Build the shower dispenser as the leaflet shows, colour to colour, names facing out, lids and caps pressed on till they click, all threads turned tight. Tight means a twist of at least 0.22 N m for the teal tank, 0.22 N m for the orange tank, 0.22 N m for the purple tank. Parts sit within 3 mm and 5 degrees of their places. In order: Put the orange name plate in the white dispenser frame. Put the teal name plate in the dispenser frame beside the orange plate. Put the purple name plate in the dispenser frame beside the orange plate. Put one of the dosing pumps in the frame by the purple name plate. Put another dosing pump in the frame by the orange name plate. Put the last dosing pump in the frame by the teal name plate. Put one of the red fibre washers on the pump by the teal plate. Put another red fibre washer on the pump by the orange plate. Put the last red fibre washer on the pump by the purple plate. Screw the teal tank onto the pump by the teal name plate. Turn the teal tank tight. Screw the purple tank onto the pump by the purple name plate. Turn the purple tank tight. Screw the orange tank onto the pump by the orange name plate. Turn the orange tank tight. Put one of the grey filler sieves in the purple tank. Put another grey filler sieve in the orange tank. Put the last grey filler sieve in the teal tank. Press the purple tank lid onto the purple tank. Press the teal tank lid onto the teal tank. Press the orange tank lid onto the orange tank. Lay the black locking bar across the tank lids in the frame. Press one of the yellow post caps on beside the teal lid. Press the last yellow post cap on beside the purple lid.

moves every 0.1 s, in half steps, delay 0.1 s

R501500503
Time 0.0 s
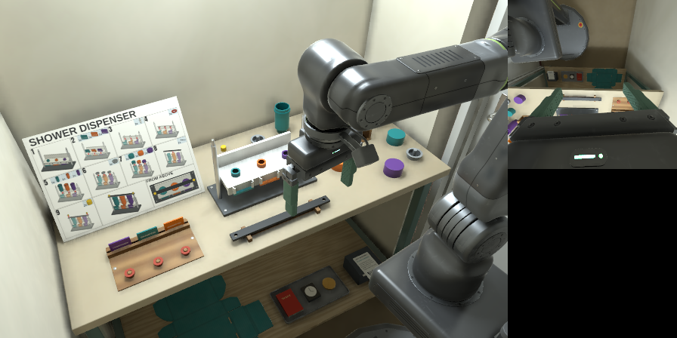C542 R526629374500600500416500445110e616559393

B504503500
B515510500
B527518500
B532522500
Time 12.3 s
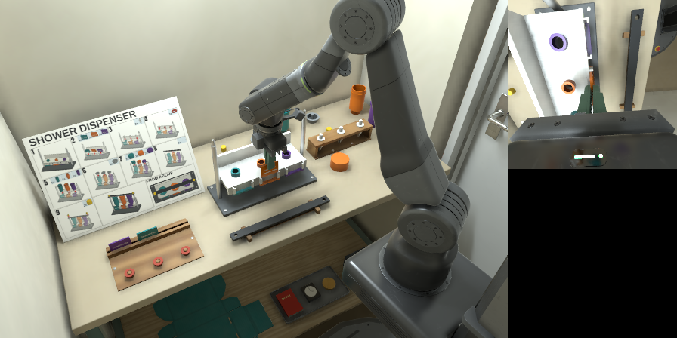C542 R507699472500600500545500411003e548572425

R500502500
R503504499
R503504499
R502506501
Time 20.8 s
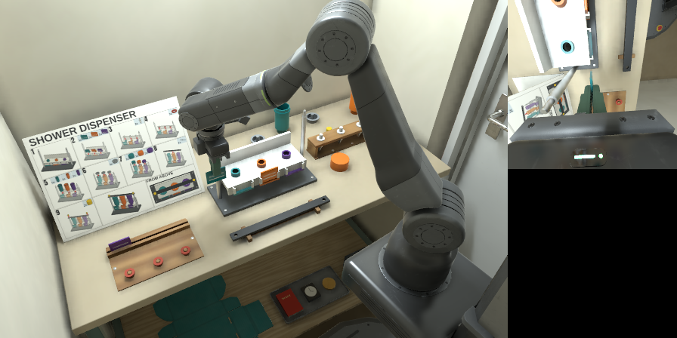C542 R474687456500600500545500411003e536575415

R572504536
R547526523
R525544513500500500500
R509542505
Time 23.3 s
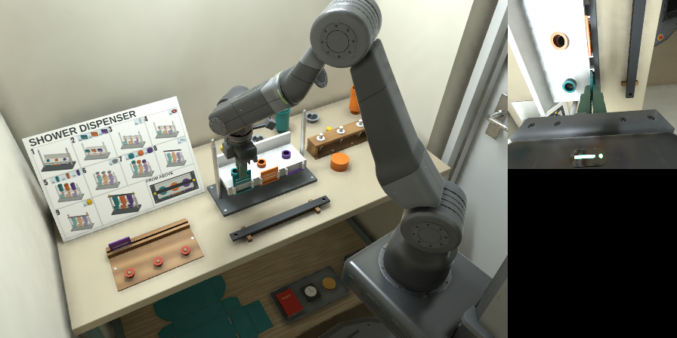C542 R487698463500600499545500411003e539575421

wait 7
R504496499
hold
R507498498
R505502498
R503502499
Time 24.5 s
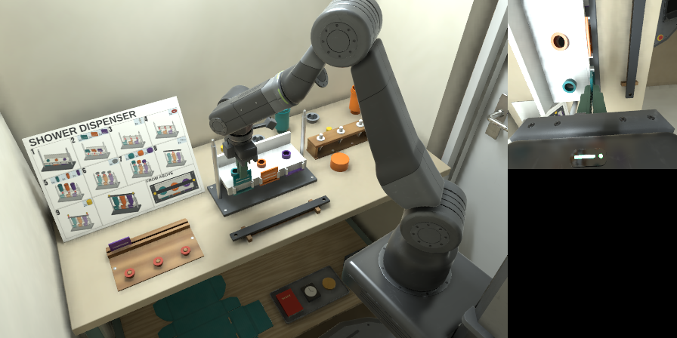C542 R488698463500600500545500411003e540575421

R501502503
R501502503
R502502501
R502502501
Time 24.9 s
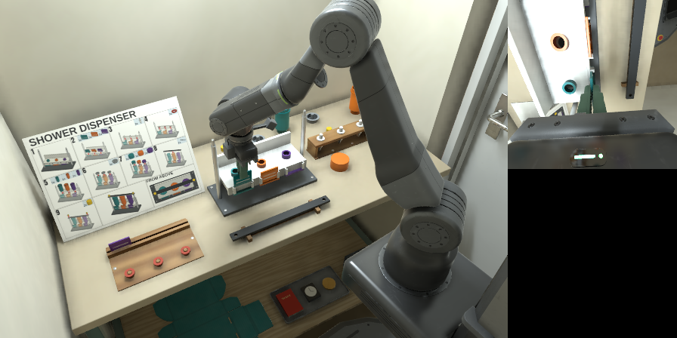C542 R488699463500600499545499411003e539575421

R502504501
R503506499
R503508499
R503510499
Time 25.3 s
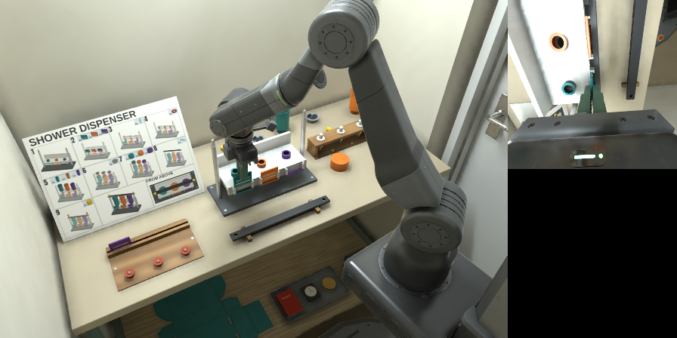C542 R488700463500600500545500411003e538576421

R503510499
R503510499
R503510499
R503510499
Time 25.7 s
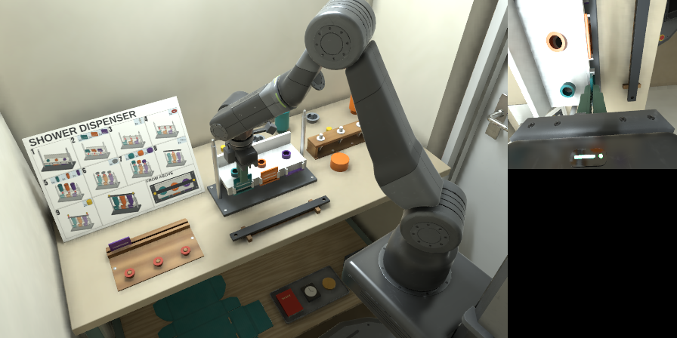C542 R488702463500600500545500411003e537577422

R503508499
R503504499
hold
hold
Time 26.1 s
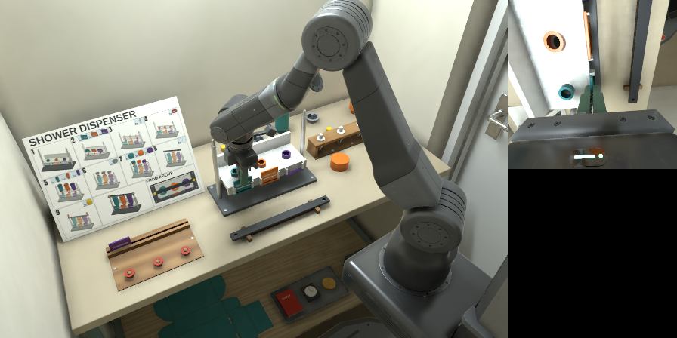C542 R488704463500600500545500411003e536578422

R503502499500500500515
hold
hold
hold
hold
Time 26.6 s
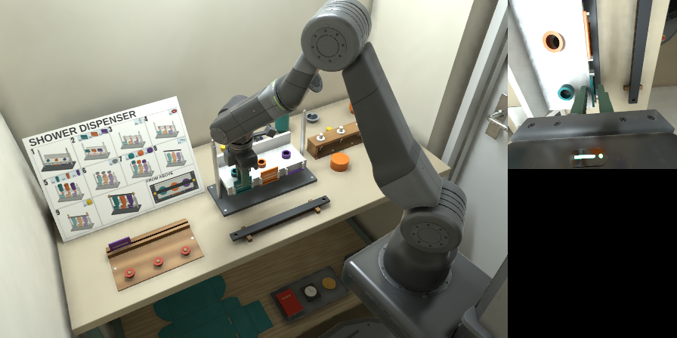C542 R488705463500600500545500411018e536578422

hold
R502474501
R500448500500500500504
R494422494
R481410487
